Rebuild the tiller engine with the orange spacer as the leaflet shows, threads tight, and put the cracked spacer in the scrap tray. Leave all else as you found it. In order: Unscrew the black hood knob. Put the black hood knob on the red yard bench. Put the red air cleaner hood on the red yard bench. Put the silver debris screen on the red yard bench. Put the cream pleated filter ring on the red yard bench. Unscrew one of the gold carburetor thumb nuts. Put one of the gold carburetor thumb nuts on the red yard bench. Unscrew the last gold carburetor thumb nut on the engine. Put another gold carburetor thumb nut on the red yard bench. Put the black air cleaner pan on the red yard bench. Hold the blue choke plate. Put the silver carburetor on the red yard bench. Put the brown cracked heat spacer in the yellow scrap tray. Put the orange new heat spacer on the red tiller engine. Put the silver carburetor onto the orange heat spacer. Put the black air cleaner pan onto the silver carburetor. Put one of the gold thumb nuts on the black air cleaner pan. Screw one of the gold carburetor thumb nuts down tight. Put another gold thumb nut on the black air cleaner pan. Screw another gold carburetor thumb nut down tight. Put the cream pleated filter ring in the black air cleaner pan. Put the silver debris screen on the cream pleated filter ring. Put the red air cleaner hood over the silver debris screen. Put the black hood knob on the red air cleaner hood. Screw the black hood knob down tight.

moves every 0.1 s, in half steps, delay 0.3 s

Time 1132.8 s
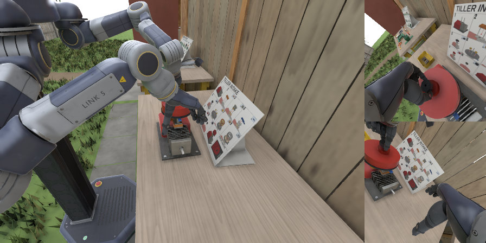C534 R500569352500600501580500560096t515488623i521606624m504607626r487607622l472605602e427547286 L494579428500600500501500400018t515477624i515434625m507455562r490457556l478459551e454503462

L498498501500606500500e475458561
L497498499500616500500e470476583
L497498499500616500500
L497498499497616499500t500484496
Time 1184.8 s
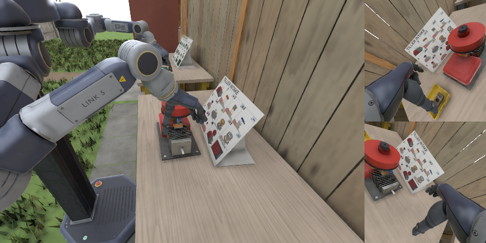C534 R500569352500600500580500560096t515488623i521606624m504607626r487607622l472605602e427547286 L470569494500600500403500523071t515512623i515395624m506456574r490460566l479461560e374514530

hold
L497498499
hold
hold
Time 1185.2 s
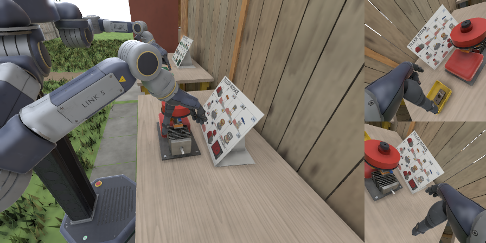C534 R500569352500600500580500560096t515488623i521606624m504607626r487607622l472605602e427548286 L469569499500600500403500522071t515512623i515395624m506456574r490460566l479461560e369515529

hold
L499498498
hold
L499500498
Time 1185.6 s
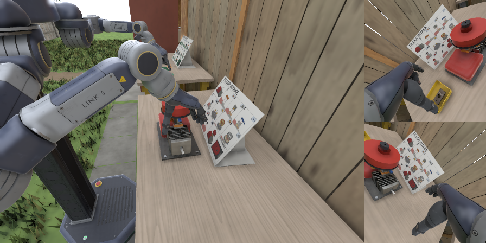C534 R500569352500600500580500560096t515488623i521606624m504607626r487607622l472605602e427548286 L469569499500600500403500522071t515512623i515395624m506456574r490460566l479461560e369515529

hold
hold
